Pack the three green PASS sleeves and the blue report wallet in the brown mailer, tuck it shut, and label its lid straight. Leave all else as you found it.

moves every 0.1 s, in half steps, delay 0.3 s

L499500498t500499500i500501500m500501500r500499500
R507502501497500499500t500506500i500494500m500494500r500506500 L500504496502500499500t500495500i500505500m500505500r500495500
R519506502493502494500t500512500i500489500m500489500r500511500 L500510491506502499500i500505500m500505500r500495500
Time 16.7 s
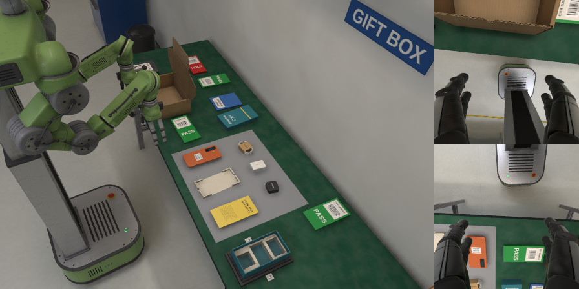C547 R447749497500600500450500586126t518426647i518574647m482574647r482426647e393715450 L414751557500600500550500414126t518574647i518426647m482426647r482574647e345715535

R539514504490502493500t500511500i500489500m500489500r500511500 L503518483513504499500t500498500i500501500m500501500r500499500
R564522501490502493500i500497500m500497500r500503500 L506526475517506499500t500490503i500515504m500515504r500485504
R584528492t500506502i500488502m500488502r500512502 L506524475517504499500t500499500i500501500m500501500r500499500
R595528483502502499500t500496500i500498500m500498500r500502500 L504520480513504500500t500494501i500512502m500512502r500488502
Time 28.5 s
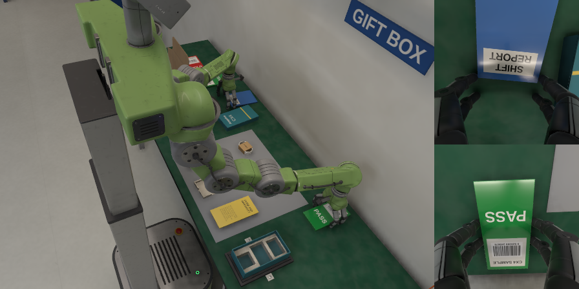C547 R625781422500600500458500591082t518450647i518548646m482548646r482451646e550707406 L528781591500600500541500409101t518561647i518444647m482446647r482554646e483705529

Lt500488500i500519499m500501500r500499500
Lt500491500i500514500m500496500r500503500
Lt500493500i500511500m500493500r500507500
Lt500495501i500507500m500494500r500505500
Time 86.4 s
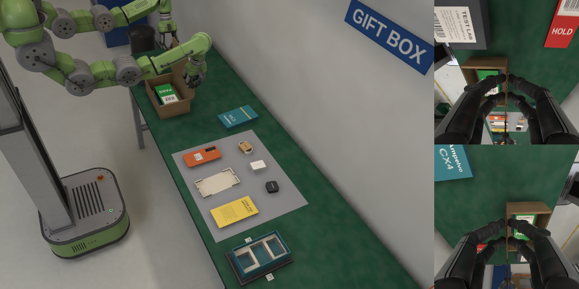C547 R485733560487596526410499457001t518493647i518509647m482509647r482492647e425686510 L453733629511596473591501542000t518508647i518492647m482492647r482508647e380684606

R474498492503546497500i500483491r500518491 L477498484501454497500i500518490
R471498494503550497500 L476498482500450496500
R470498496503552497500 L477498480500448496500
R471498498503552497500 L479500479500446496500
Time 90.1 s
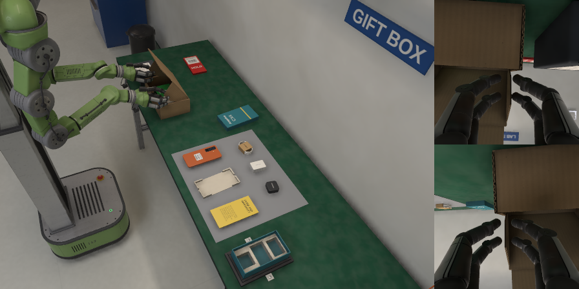C547 R453754557586533539459497591017t518483647i518516647m482517646r482483647e356730468 L429755606585532541455503589019t518517646i518483646m482483647r482518646e301729566

R473460475497504512500 L471460480504504514500t500502500i500498500m500498500r500501500
R485446463496508515500 L475450474515508519500
R505436454496512520500 L485442472529514524500
R525434449493514523500 L496436471538520531500
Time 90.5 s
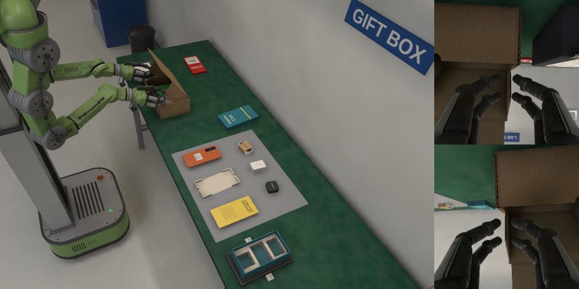C547 R449751555585536538460497592017t518483647i518516647m482517646r482483647e355729466 L426752604584536541456501590019t518517646i518483646m482483647r482518646e298728566

R542436452491514524500 L501436469544522535500
R556442463489514525500 L501438469544526535500
R566450476488514527500 L498442472543528536500
R571460492486510526500 L499446474540532535500
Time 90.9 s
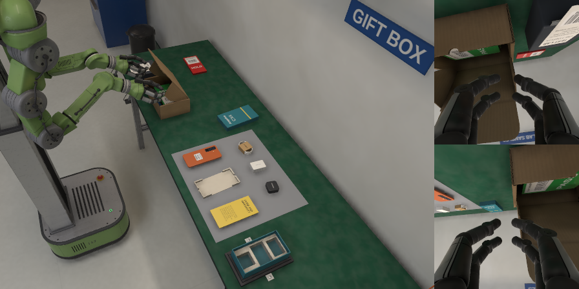C547 R451737544581551529468496595017t518483647i518516647m482517646r482483647e355727470 L423738597580544540470472591022t518519646i518481646m482481647r482519646e298726569

R573470506483504525500 L501450478538534535500
R572478522481498526500 L504450480537534534500
R564482534482494528500 L510450484536534532500
R550484547480488529500 L517450490536536532500
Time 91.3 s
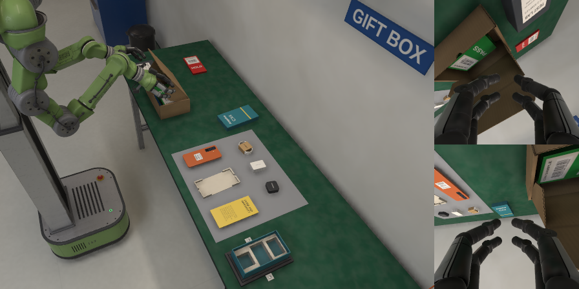C547 R465728540571568518476500597017t518483647i518516647m482517646r482483647e373724488 L422727591576553538501441581022t518519646i518481646m482481647r482519646e305724570

R537486556481484531500 L523452494535536533500
R516486568482482532500 L529456496533536529500
R497490576484480536500 L528460498530534526500
R480498582487484539500e536460536 L522470501523526520500e541464499
